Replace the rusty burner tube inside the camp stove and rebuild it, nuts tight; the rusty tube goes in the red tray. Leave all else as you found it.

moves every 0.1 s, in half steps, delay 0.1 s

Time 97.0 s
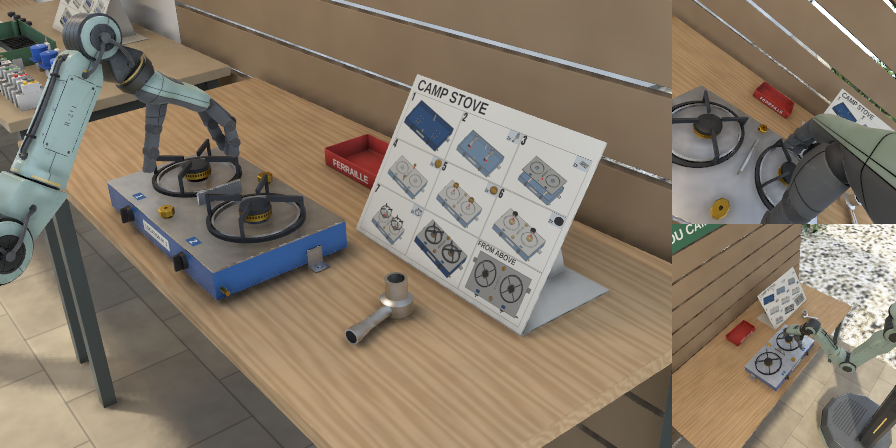C529 R428642570500600500587500550115t519487648i527625649m505626650r484626645e366645503

hold
R501500502500496500500t500503501i500496501m500496500r500496500
R500502506502490499500t500507501i500493501m500493500r500493500
R499502511502482499500t500510501i500491500m500490500r500490500
R499504515501474497500t500510500i500491500m500490500r500490500
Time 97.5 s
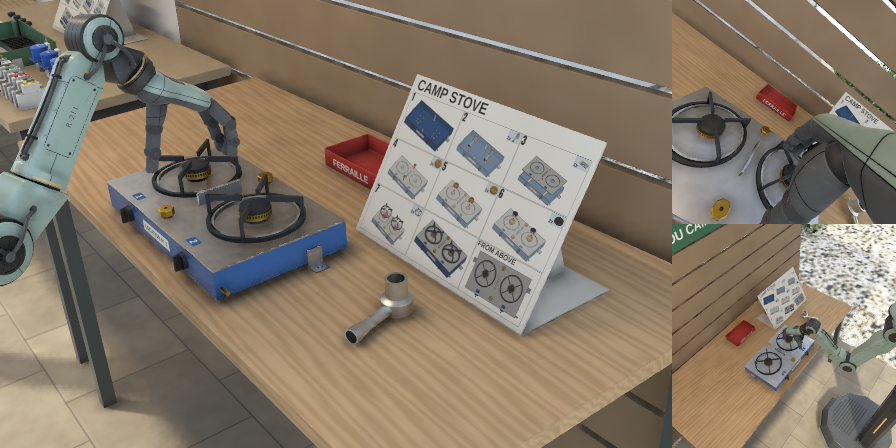C529 R428642572500600501582500557104t520495649i527617650m505618650r484619645e366645502

R499504517503470497500t500510500i500491500m500490500r500490500
R501504516504468499500t500510500i500490500m500490500r500490500
R502504518504468499500t500511500i500489500m500489500r500490500
R501504521504468499500t500511500i500489500m500489500r500489500
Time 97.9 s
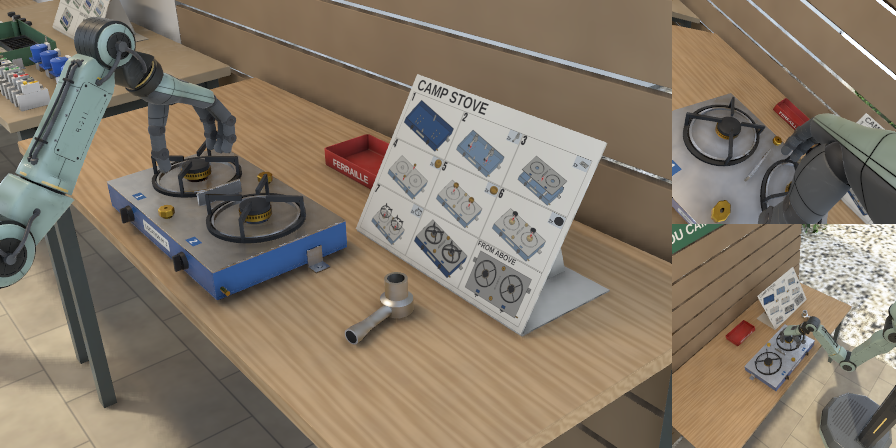C529 R428643576502600503566497575078t520508649i527604650m505605650r484605645e368645501

R500504519504466499500t500510500i500490500m500489500r500489500
R500504519504466499500t500510500i500490500m500489500r500489500
R500504519504468499500t500509500i500490500m500489500r500490500
R500504519504468499500t500509500i500489500m500490500r500490500
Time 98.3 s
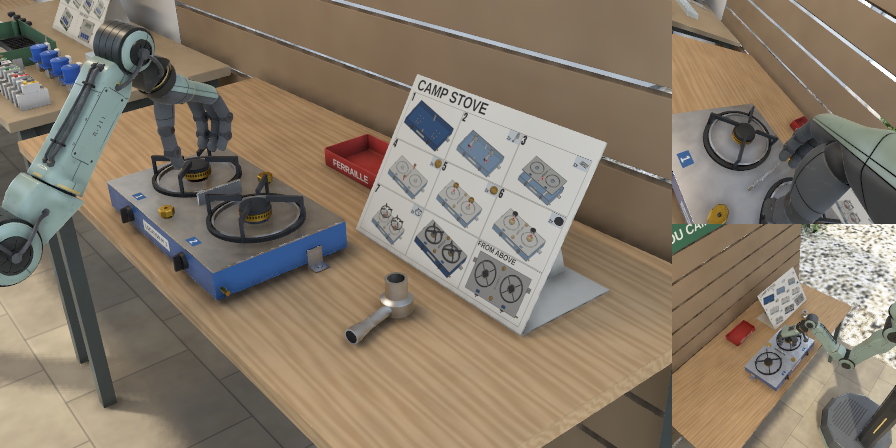C529 R428644580502600505544495589051t520520649i527590650m505590650r484591645e371644501

R502504518503468497500t500509500i500489500m500490500r500489500
R501504516503472497500t500510500i500494500m500495500r500495500
R501504515504478499500t500509500i500495500m500495500r500495500
R501502508503484501500t500504500i500497500m500496500r500496500
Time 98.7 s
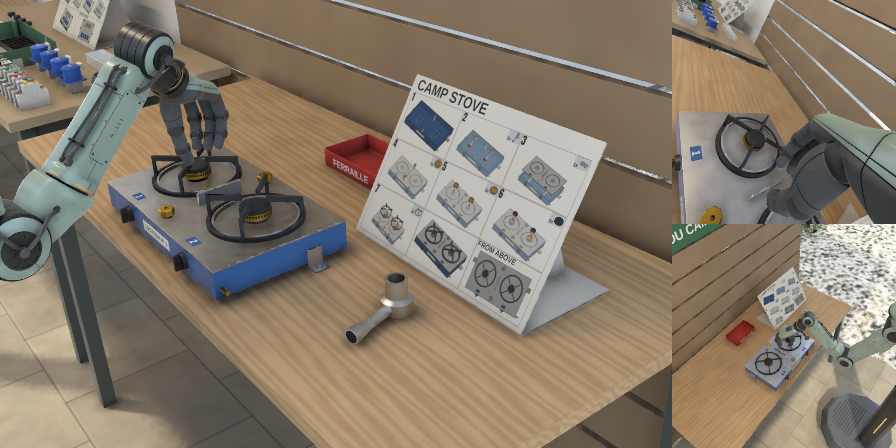C529 R428645584502600508524492597030t520532649i527580650m505581650r484582646e374642502

R499500504502490499500m500499500r500497500
Rt500506498i500495499m500498499
Rt500501500i500499500m500499500
R500500500i500501500
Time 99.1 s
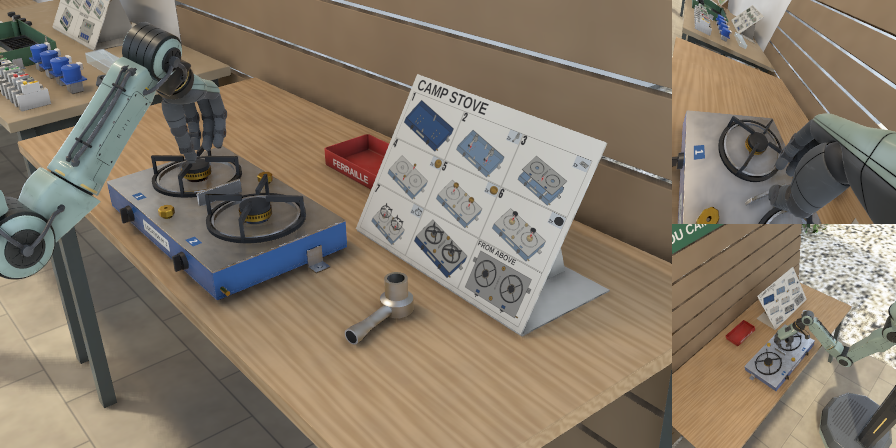C529 R428645585502600509519491598023t520536648i527576650m505578650r484579645e375642503

hold
B505500504
B516500513
B529501524
B539501532
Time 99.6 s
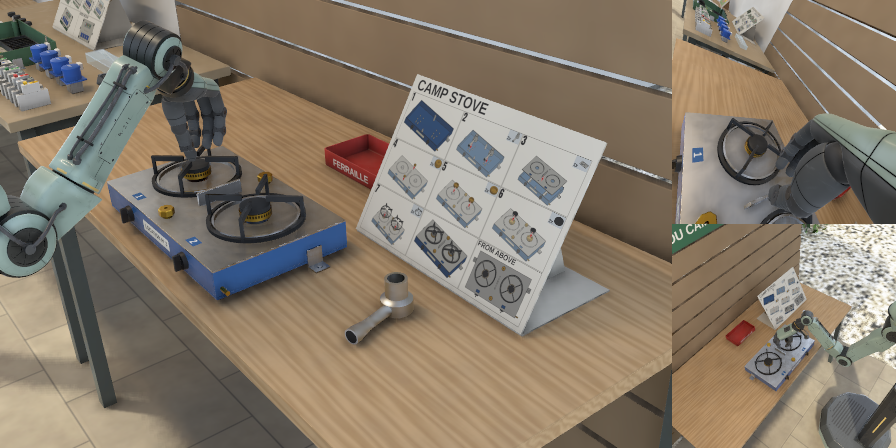C529 R428644590502600509517490598025t519534649i527578650m505578650r484579645e379642508

R504506507 B543501533
B540501532
B531501525
R494496496500500500500 B517500513
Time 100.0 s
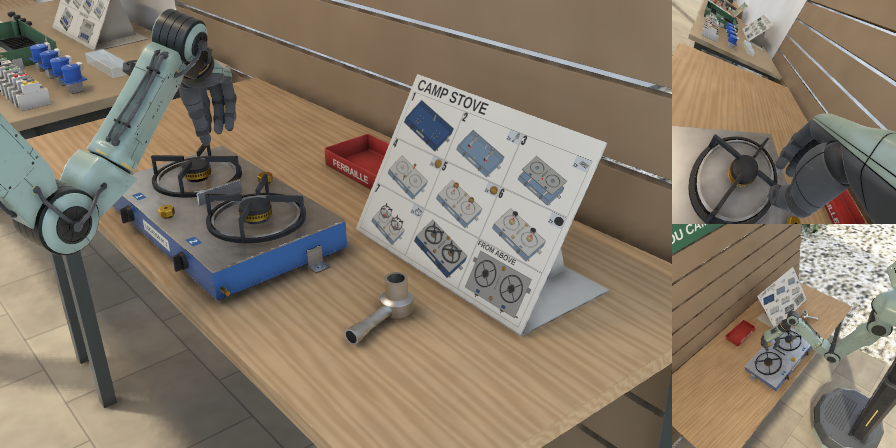C529 R431646610501600509507491599025t519534649i527578650m505578650r484579645e389642522

R496496495
hold
hold
R502500499
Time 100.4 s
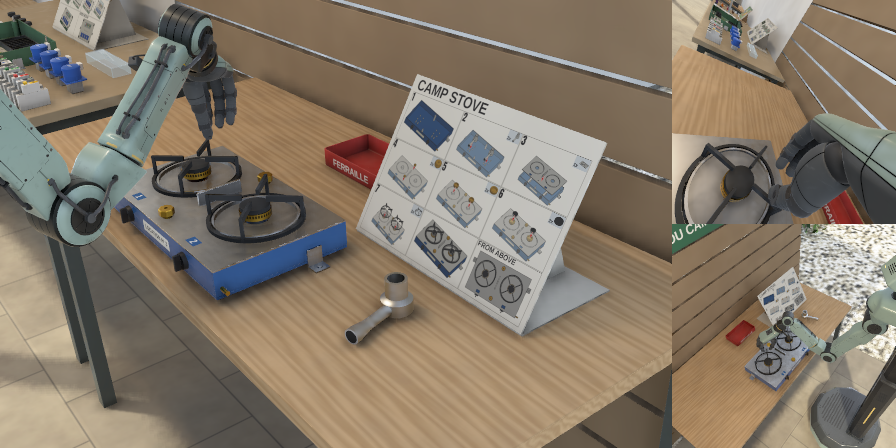C529 R430645612501600509506491599025t519534649i527578650m505578650r484579645e390642523

hold
hold
hold
hold
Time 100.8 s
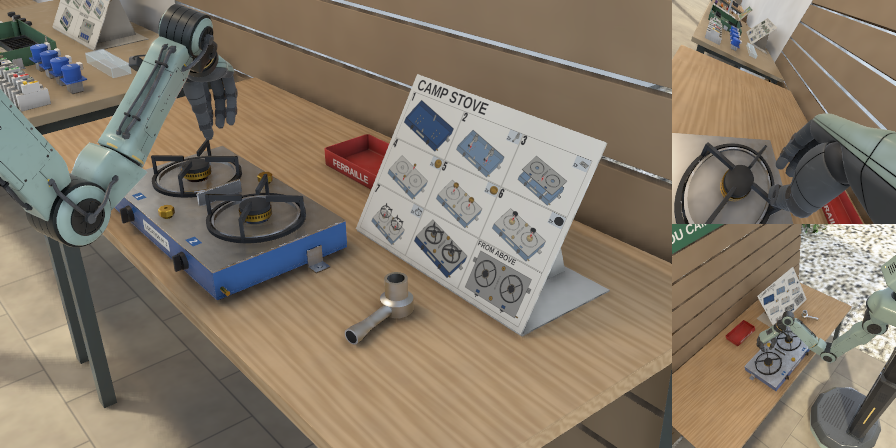C529 R431645612501600509506491599025t519534649i527578650m505578650r484579645e390642523

hold
R501504502
R500518500
R500534500t500503500i500498500m500498500r500498500
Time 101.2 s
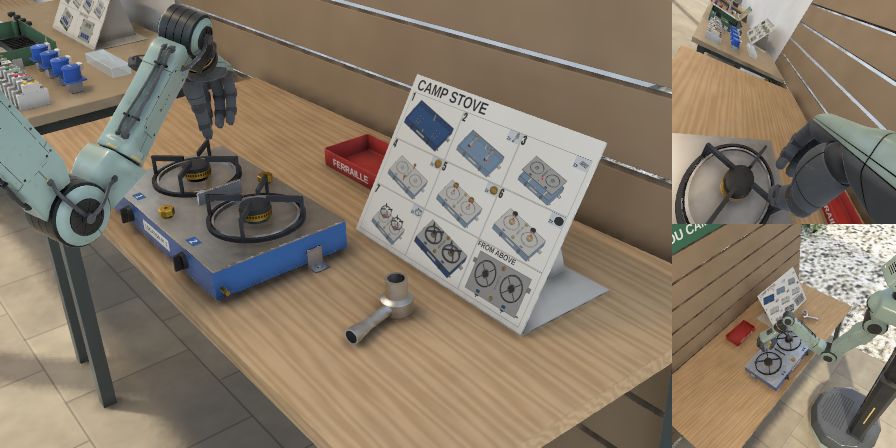C529 R431646612501600509506491599025t519534649i527578650m505578650r484579645e389642522

R502542499t500506500i500495500m500495500r500495500
R502544499i500495500m500495500r500495500
R500542500t500505500i500494500m500495500r500495500
R500538500t500505500i500494500m500495500r500495500
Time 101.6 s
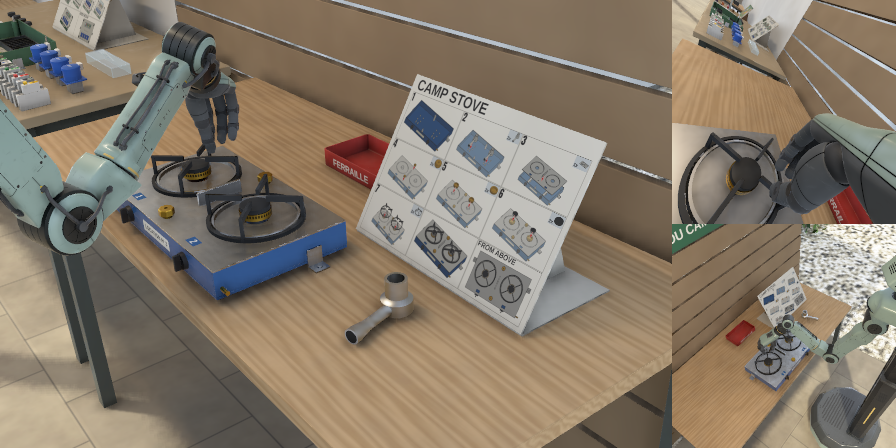C529 R431655612500600509506491599014t520540649i527573650m505573650r484574646e386644519

R500532500t500505500i500494500m500495500r500495500
R500526500t500505500i500494500m500495500r500495500
R500516500t500505500i500499500m500495500r500495500
Rt500501500i500500499m500494500r500495500
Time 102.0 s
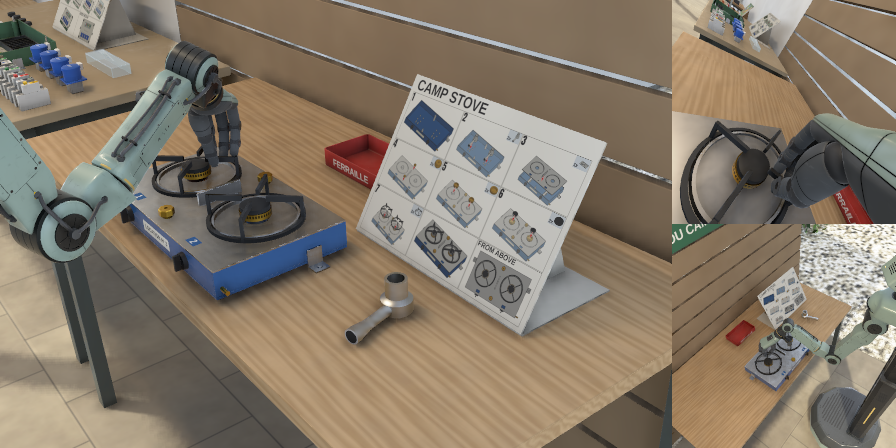C529 R431662612500600509506491599004t520545649i527568651m505567650r484567646e385645517

Rt501516494i499488496m500496498r500494500
Rt504533485i499478491m501492495
Rt506544475i499472487m501488492r501493497
R500500500t506543476r501492496
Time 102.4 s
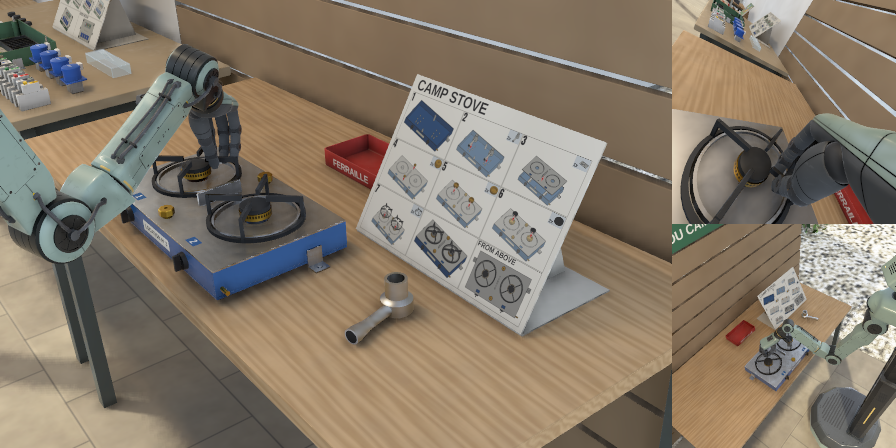C529 R431662612501600509506491599000t520547649i527567650m506565650r484563646e385645517

R500496500t505543476i499472486m501488493r501492496
R500480500500502500500
R500460500
R500440500
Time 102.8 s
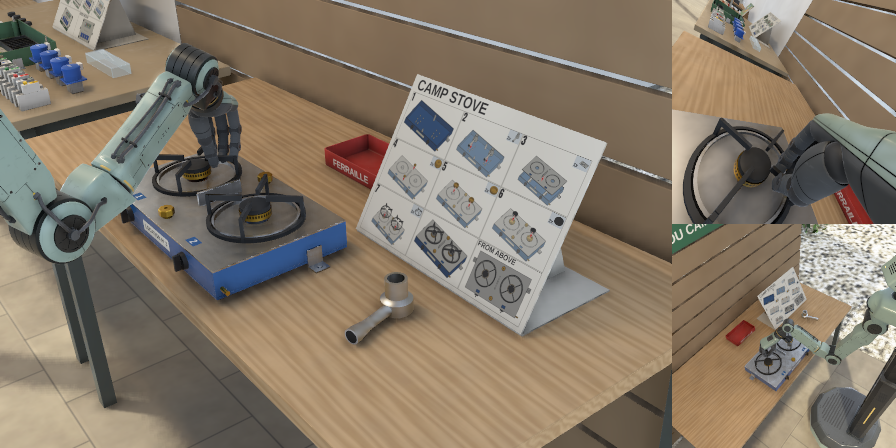C529 R431660612500600509506491599000t521548648i526567650m506564649r484561645e386645518

R502426499i500471486r501496498
R502436499
R500456500
R500476500
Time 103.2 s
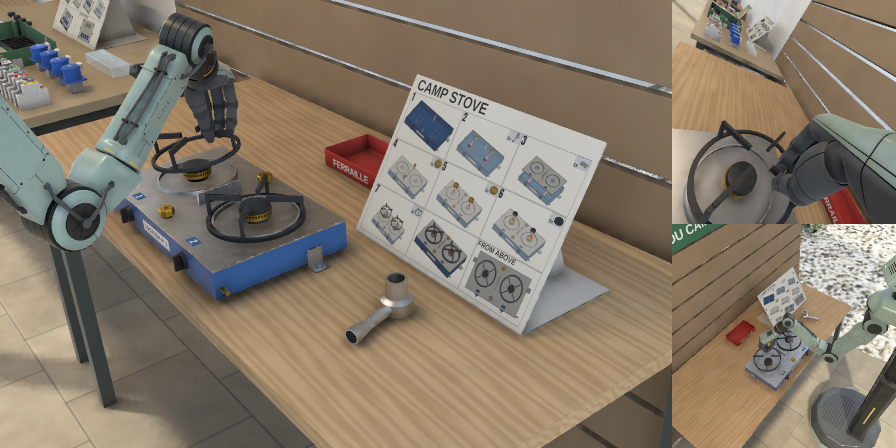C529 R431646612501600509507491599000t521548648i526568651m507564649r484559644e390642523

hold
hold
R511496482501502502500
R525496460501504502500
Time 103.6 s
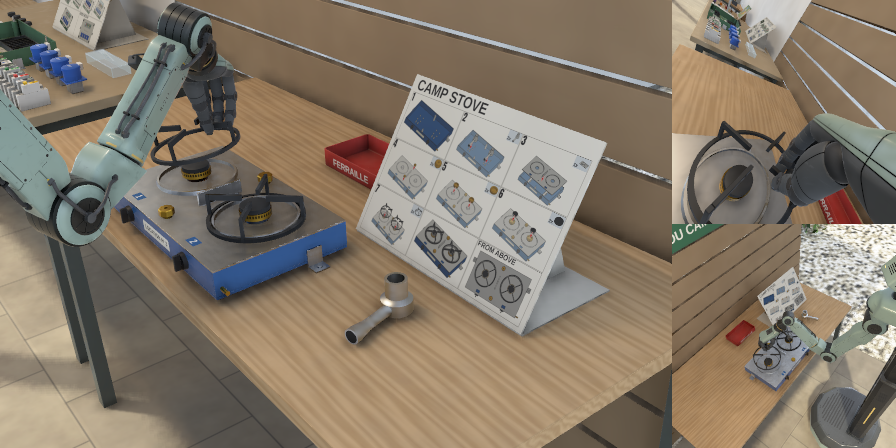C529 R431645612501600509507491599000t521548648i526568651m507564649r484559644e390642523

R540496436501506504500t503542477i500469485m499489495r500498499
R553496419501508504500
R559498411501508502500
R559498411501510502500
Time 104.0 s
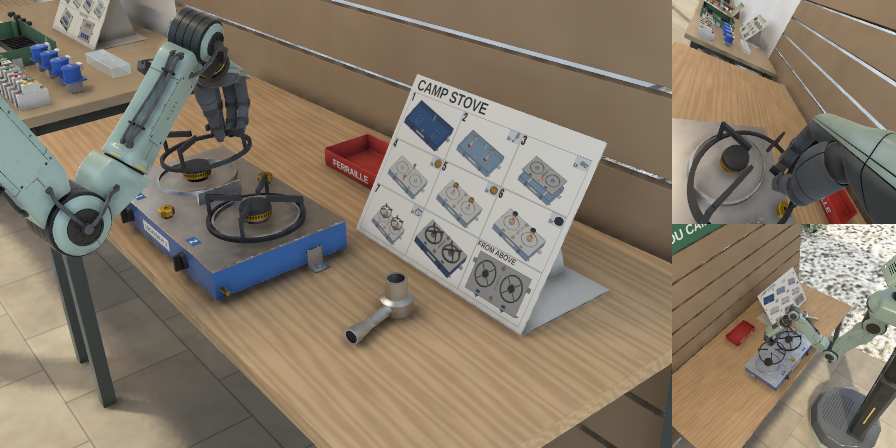C529 R441644597500600510512490599000t521548648i526567651m504564649r484560644e392644515

R559498411499510503500
R559496411499508504500
R560496408499508504500
R560496408501510502500
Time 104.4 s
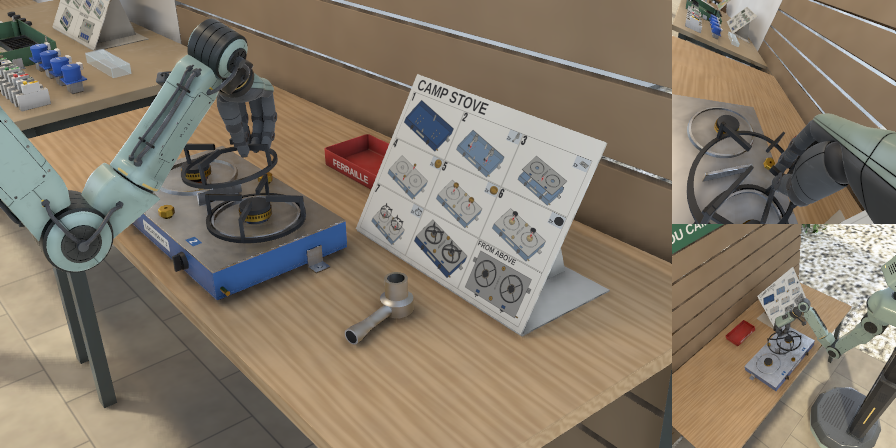C529 R454644577499599511519490598000t521548648i526567651m504564649r484560644e396644507

R560496408501510502500
R560496408499510503500
R561498410499510503500
R559498411499510503500
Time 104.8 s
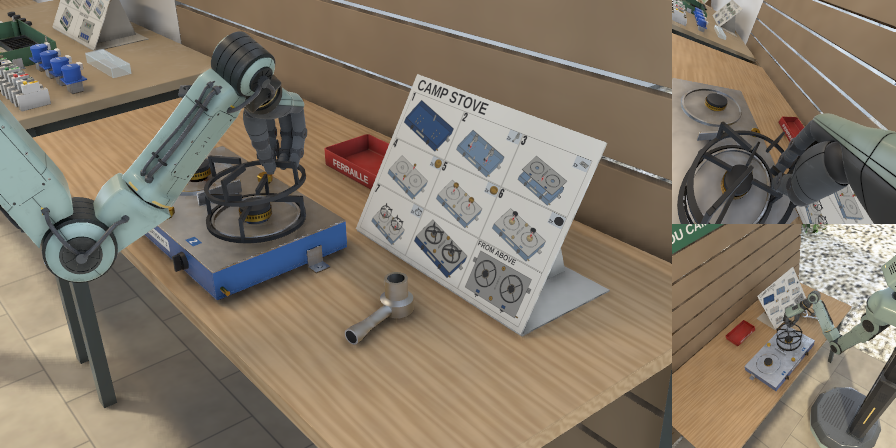C529 R468644556498599511527490596000t521548648i526567651m504564649r484560644e402643499

R558496409499510503500
R558496409501510502500
R560498408501510502500
R561498410499508503500t502542477m502490495r501498500
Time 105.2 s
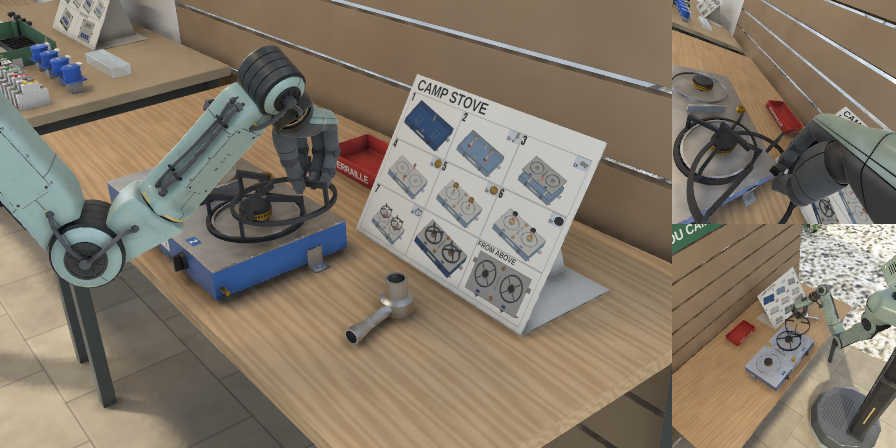C529 R481644536497599512534489593000t521548648i526567651m504564649r484560644e409640492

R559502411499508503500
R557508412501510502500
R557514412501510502500
R557520412501510502500
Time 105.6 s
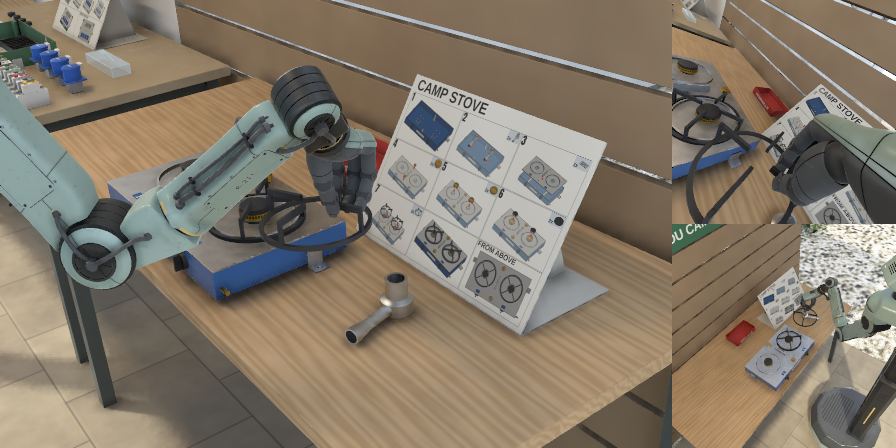C529 R494645516496599513541490591000t520548648i526567651m505564649r484561645e416636483

R557522412501510502500r500496498
R558524413500510500500
R558524413500510500500
R555524412501510502500
